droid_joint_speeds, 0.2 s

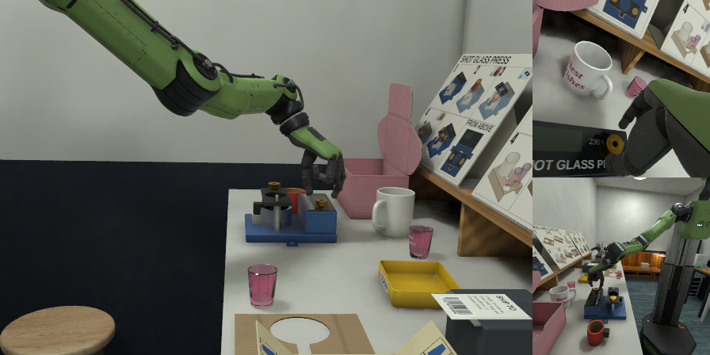R joints 23 41 57 -85 86, 445 -613 104, 0 0 -100, -25 -97 0, 24, tips 15 20 125, 15 74 125, 6 44 74, -10 40 65. Torso joints 814. Base. Camera -765 -677 383, 97 15 -21, 16 -99 2

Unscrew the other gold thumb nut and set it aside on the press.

[0.00, 0.00, 0.38, -0.37, 0.06, 0.75, 0.000, 0.000, 0.000, 0.000, 0.000, 0.000, 0.000, 0.000, 0.000, 0.000, -0.001, 0.005, -0.001, 0.000, 0.000, 0.00]
